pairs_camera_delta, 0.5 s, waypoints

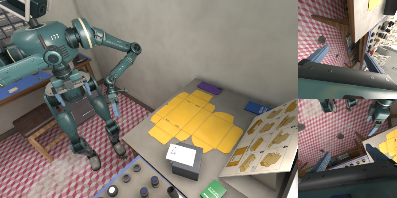R -329 -6 748, 12 75 65, 85 -41 32, 110. L -184 93 964, 25 96 -11, 7 -13 -99, 110. Base. Camera 729, -12 -75 -65

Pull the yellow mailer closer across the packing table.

R: position x=+0 y=+0 z=+0 | L: position x=+1 y=+0 z=+0 rotation rx=+0.0 ry=-0.2 rz=+0.0 | base forward=+17 left=+14 turn_left=+3.3
